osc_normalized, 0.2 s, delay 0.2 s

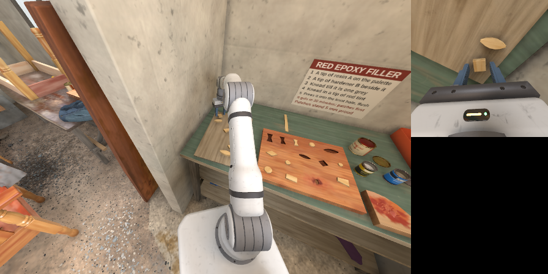R 744 -129 35, 0 0 -100, -10 100 0, 47. Base. Camera 2 134 627, 67 -14 -73, -21 -98 0

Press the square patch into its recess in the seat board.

[0.000, 0.000, 0.000, 0.000, 0.000, 0.000, 0.66, 0.000, 0.000, 0.000]
